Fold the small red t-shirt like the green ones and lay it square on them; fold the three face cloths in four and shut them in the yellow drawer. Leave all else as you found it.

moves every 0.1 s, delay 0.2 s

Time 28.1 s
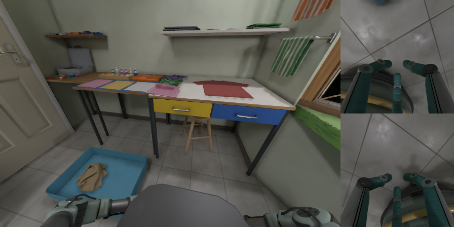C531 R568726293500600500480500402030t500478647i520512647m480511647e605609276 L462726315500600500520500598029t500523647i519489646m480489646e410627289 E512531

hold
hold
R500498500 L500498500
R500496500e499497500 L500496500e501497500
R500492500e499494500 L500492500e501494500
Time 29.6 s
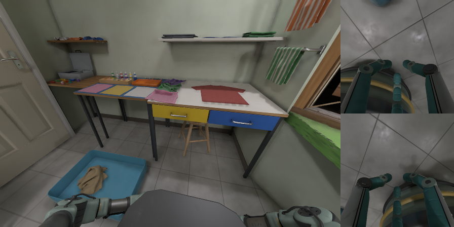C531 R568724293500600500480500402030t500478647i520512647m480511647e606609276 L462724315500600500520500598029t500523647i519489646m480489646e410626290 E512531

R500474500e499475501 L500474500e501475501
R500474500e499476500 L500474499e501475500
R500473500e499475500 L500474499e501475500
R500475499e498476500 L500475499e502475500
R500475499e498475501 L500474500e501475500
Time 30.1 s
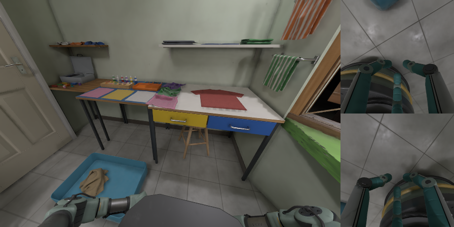C531 R568724293500600500480500402030t500478647i520512647m480511647e606608276 L462724315500600500520500598029t500523647i519489646m480489646e409626290 E512531

R499474499e499475501 L500473500e501475500
R500473500e500475500 L500473500e501475500
R500472500e500474500 L499473499e500475501
R500474499e500475500 L500474499e501475501
R500475499e499476501 L500475499e501476501
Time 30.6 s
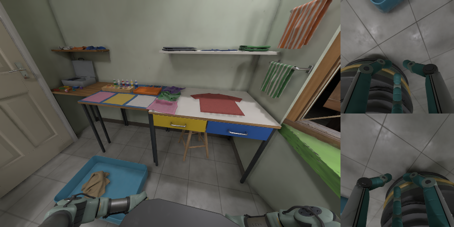C531 R568724293500600500480500402030t500478647i520512647m480511647e606608276 L462724315500600500520500598029t500523647i519489646m480489646e409626290 E512531

R500476499e499477500 L500475500e502477500
R500475500e499477501 L500475500e502477500
R500475500e499476500 L500475500e502476500
R500474500e499475501 L500474499e501475501
R500474499e499476501 L500474499e501475501
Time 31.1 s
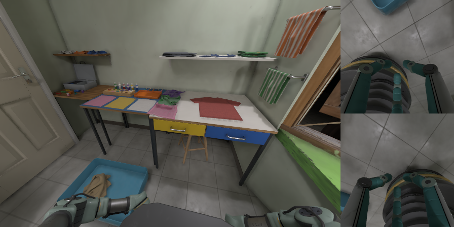C531 R568724292500600500480500402030t500478647i520512647m480511647e606608276 L462724315500600500520500598029t500523647i519489646m480489646e409626289 E512531

R499475499e499476501 L500475499e501476501
R500476499e499477500 L500476500e502477500
R500475499e499476500 L500475500e502476500
R500473499e499475500 L500473500e501475500
R500473499e499474501 L500473499e501475501
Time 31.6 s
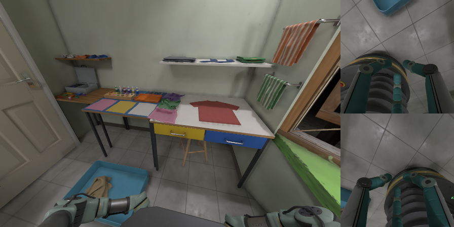C531 R568724292500600500480500402030t500478647i520512647m480511647e606608276 L462724314500600500520500598029t500523647i519489646m480489646e409626290 E512531

R500475500e499476501 L500475499e501476501
R500475500e499477501 L500476499e501477501
R500477500e499478500 L500477500e502478500
R500475499e499476500 L500475500e501476501
R500475499e498476501 L500475499e501476500
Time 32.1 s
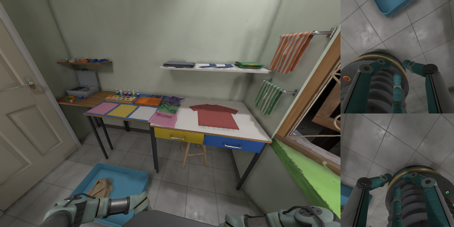C531 R568724293500600500480500402030t500478647i520512647m480511647e606608276 L462724314500600500520500598029t500523647i519489646m480489646e409626290 E512531

R499474499e499475501 L500474499e501475501
R499475499e499476501 L499475499e501476500
R500474499e499476500 L500474499e501476501
R500474499e499476500 L500474500e501476501
R500474500e499476500 L500474500e501476501
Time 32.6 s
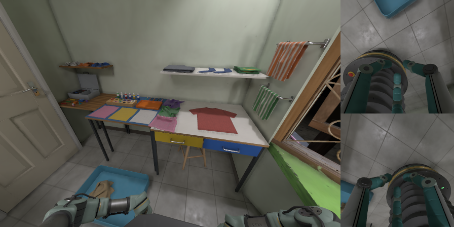C531 R568724292500600500480500402030t500478647i520512647m480511647e606608276 L462724314500600500520500598029t500523647i519489646m480489646e409626289 E512531

R500475500e499476501 L500475500e501476501
R500476499e498477501 L500476499e502477500
R500479499e496478500 L500479499e504478499
R500483499e495482500 L500483499e505480499
R500487499e496487500 L500487499e504485500
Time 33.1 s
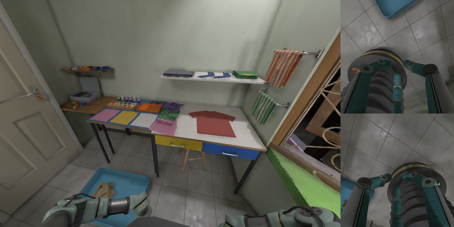C531 R568724292500600500480500402030t500478647i520512647m480511647e606608276 L462724314500600500520500598029t500523647i519489646m480489646e409626289 E512531

R500491499e498492501 L500491499e502491500
hold
hold
hold
R500487501t500496500i502501500m498502500 L500487501t500503500i503498500m497498500
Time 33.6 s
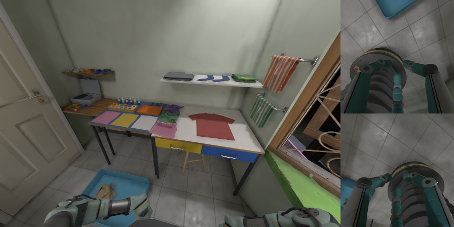C531 R568726292500600500480500402030t500478647i520512647m480511647e605610275 L462726314500600500520500598029t500523647i519489646m480489646e411627289 E512531

R501475503t500489500i509505500m491506500 L499475503t500511500i510494500m490494500
R503460505t500489500 L499460505
R503451506 L499451506
R503445507e520461509 L499445507
R503444507e518459509 L499444508
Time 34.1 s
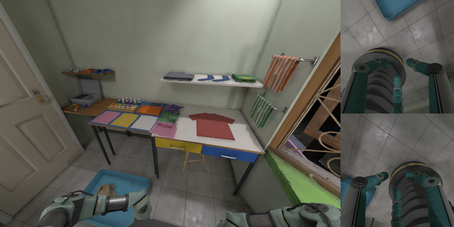C531 R569717294500600500480500402047t500468647i527516647m473516647e609605276 L462717316500600500520500598048t500532647i527484646m472484647e407624291 E512531

R504445507e517459508 L499445508
R504445506e516460505 L499445508
R503445507e515459504 L499445507
R503444507e513460502 L499444507
R503445507e512459501 L500445507
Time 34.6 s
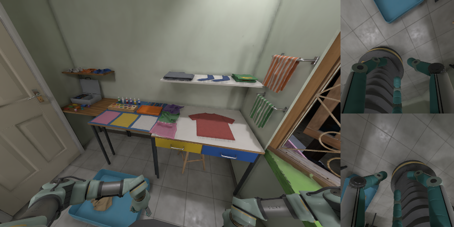C531 R571692297500600500480500402051t500466647i529517647m471517647e618587279 L462692319500600500520500598052t500534647i529483646m470483647e399612298 E512531

R503445507 L499445508
R503445507 L499445507
R503445507e512467492 L499445507
R503445507e511471490 L499445507
R504446507e509470491 L499445507
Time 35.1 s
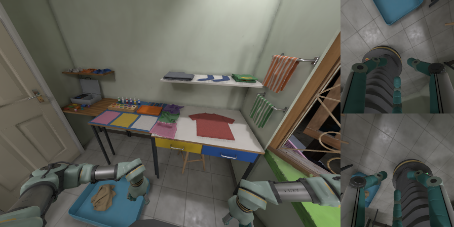C531 R572667301500600500480500402051t500466647i529517647m471517647e624568279 L461667323500600500520500598052t500534647i529483646m470483647e394599304 E512531

R503450506 L499450506
R502457505 L499457505
R502468503 L500468504
R501477503500499500500 L500477503
R501487501 L500488501
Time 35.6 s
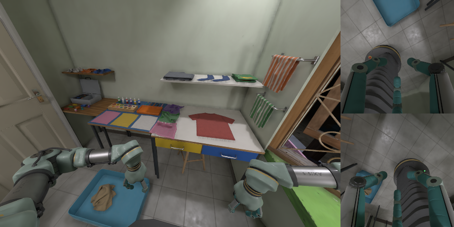C531 R573646304500600500480500402051t500466647i529517647m471517647e628554274 L461646326500600500520500598052t500534647i529483646m470483647e392587309 E512531

L500494500
R500498499
hold
hold
hold
hold
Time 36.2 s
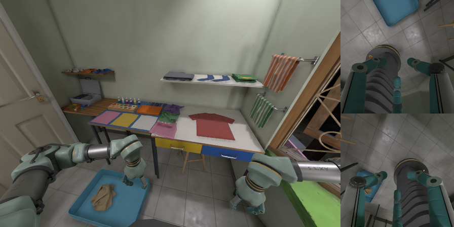C531 R574641305500600500481500402051t500466647i529517647m471517647e628551273 L461641327500600500520500598052t500534647i529483646m470483647e393583311 E512531

R501499498 L500499498
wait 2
R500499499
L500499499
hold
E498502
E483518
E458545
E434571
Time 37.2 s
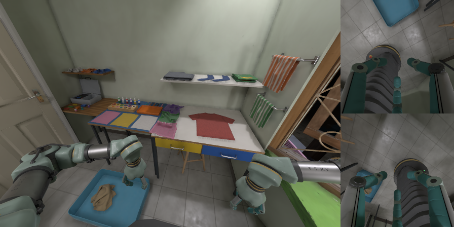C531 R574641305500600500481500402051t500466647i529517647m471517647e629551273 L461641327500600500520500598052t500534647i529483646m470483647e393584311 E512531

E425580
E438566
hold
hold
hold
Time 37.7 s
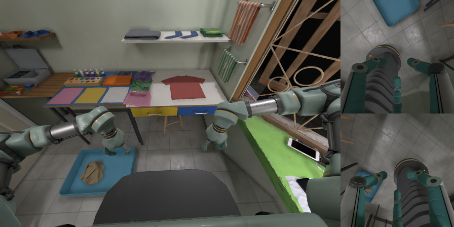C549 R549634326500600500510500400051t500466647i529517647m471517647e611545311 L435635315500600500491500600052t500534647i529483646m470483647e373577280 E495548

hold
hold
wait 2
B501499500
B505499500
B510499500
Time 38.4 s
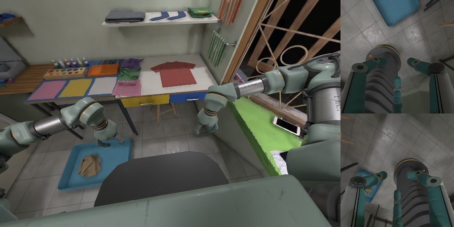C552 R543633330500600500516500401051t500466647i529517647m471517647e606543318 L430633312500600500485500599052t500534647i529483646m470483647e371576274 E492552

B516498500
B522497500
B527497500
B532497500
B536496500
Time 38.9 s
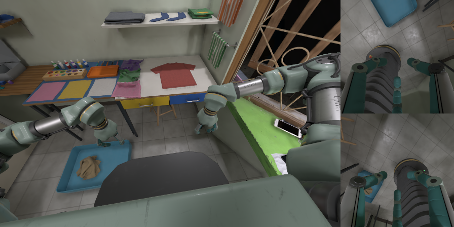C552 R543633331500600500516500401051t500466647i529517647m471517647e605544320 L430633313500600500485500599052t500534647i529483646m470483647e371576275 E492552

B540495501
B544494501
B548494500
B551494500
B554494500
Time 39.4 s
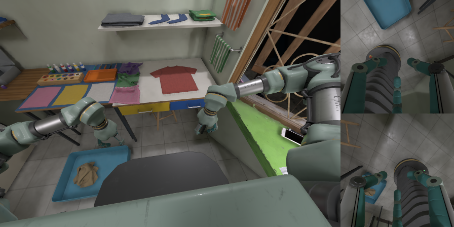C552 R543633330500600500516500401051t500466647i529517647m471517647e606543319 L430633312500600500485500599052t500534647i529483646m470483647e371576274 E492552

B556494501
B557493500
B558493500
B559493500
B559494501
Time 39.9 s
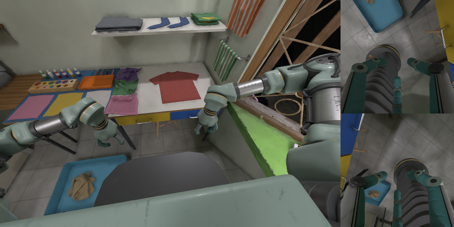C552 R543633330500600500516500401051t500466647i529517647m471517647e606543318 L430633312500600500485500599052t500534647i529483646m470483647e371576274 E492552

B558493501
B556493501
B555493500
L501498498 B553494500
B551494500
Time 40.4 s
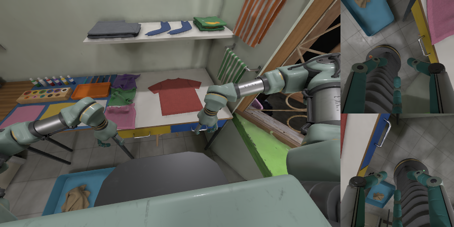C552 R543633330500600500516500401051t500466647i529517647m471517647e606543321 L430633312500600500485500599052t500534647i529483646m470483647e371576276 E492552

B547495501
B543495500
B539496500
B535496500
B531496501
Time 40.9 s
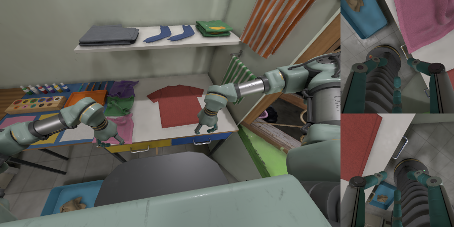C552 R543633329500600500516500401051t500466647i529517647m471517647e606543317 L430633311500600500485500599052t500534647i529483646m470483647e371576273 E492552

B526497500
B520498500
B514498500
B509499500
hold
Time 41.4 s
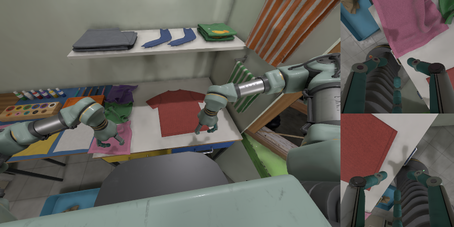C552 R543633329500600500516500401051t500466647i529517647m471517647e606543318 L430633311500600500485500599052t500534647i529483646m470483647e371576274 E492552

hold
hold
R491497497500503500500t500505500i495497500m505497500 L498497502500496500500t500495500i496502500m504502500
R480496496500506500500 L495496507500492500500
R467494493500510500500t500505500m505497500 L491494511500487500500t500495500i496502500m504502500
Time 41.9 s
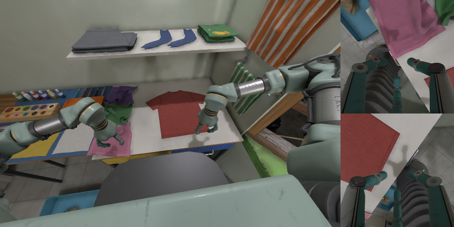C552 R543633330500600500516500401051t500466647i529517647m471517647e606543318 L430633312500600500485500599052t500534647i529483646m470483647e371576274 E492552

R459493492500512500500t500505500i495497500m504497500 L488493513500483500500
R454492489500514500500t500503500i496498499m504497499 L487491514500481500500t500491497i490506496m511506496
R453491489500514500500t500509497i488493495m512493495 L487491514500481500500t500497499i497502499m504502499
R453491488500514500500t500503499i496498498m504498498e455504519 L487491514500481500500t500492498i491506497m510506497
R454491489500514500500t500508497i490495496m510494496e454503517 L487491514500480500500t500505502i504498502m496498502
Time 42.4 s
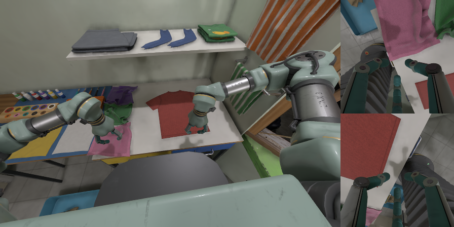C552 R529631327500600500500500400037t500473647i523513647m477513647e594545325 L426631316500600500465500594039t500527646i524486646m476486646e370575273 E492552

R454492489500515500500t500497502i505503503m495503503e454502515 L488491514501480500500
R453490490500515501500e453504512 L488490514501481500500
R454492489500514501500m493504503 L488492514500481500500t500502500
R454492489500514501500 L488492514500481500500
R454491489500514500500 L488491515500481500500
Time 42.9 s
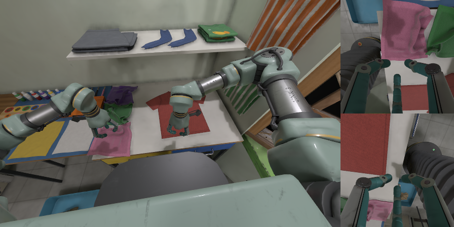C552 R510628322501600500480500402024t500478645i516510645m484509645e573546333 L420627323500600500441500580036t500527647i523487646m478487646e370574273 E492552

R454491490500515500500 L488491515500481501500
R454492489500514500500 L488491514500481501500
R455492489501514501500 L489490514501480501500
R455491489501514501500 L489490514501480500500
R455491490501515500500 L488491514500481500500
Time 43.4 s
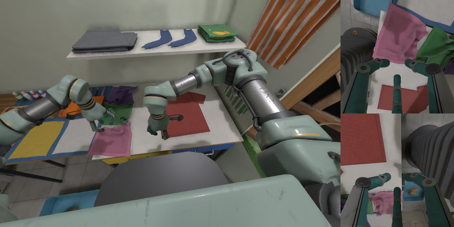C552 R486624317501600500456500410033t500475647i521512647m479512647e552549335 L414624330500600500417500556039t500528646i524486646m476486646e371573275 E492552

R454491490500515500500 L488491514500481500500
R455492490500514500500 L488491514500481500500
R459492490500512501500 L490491513500483500500e503493508
R466493491500511501500 L492493511500485500500e503492508
R475494493500508501500 L494494508500489501500
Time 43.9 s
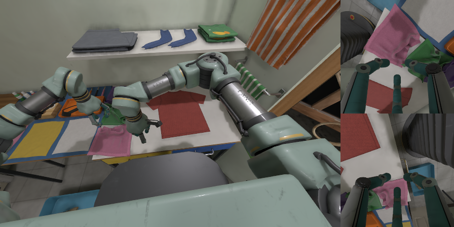C552 R465621313501600500437501423033t500475647i521512647m478512647e531550332 L408621337500600500404500528039t500528646i524486646m476486646e372572277 E492552

R483495495500506501500 L497495505501492501500
R491497497 L499497502
hold
L501498499500500500500
L501498499
